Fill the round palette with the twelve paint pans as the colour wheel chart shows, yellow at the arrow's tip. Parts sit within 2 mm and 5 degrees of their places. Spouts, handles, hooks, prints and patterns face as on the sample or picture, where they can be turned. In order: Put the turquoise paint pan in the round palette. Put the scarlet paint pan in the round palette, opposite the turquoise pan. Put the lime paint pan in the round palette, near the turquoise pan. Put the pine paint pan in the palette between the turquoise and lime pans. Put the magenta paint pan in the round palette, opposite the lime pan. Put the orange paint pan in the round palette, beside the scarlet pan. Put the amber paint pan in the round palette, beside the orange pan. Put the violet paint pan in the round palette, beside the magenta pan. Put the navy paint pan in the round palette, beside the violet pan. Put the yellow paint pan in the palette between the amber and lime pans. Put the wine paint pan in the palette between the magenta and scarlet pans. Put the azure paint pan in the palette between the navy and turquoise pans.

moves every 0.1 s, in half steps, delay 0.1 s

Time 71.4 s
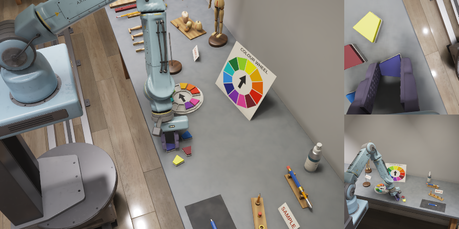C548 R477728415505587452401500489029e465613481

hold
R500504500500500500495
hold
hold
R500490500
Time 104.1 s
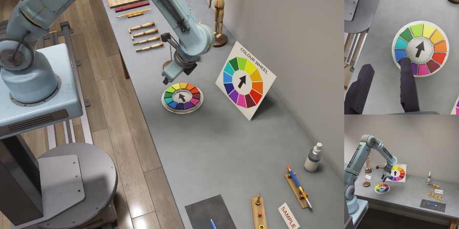C548 R485695465462588528559500581039e454588468

hold
hold
hold
hold
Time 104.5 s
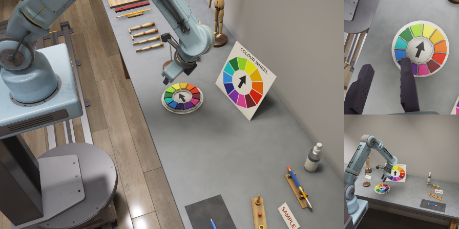C548 R485695465461588528559500581039e454589468

hold
hold
hold
hold
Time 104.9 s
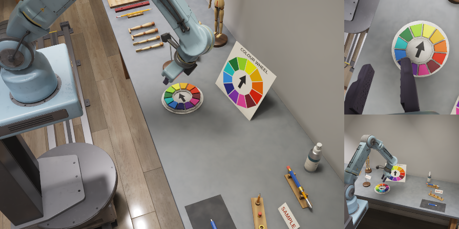C548 R485695465461588528559500581039e454589468

done
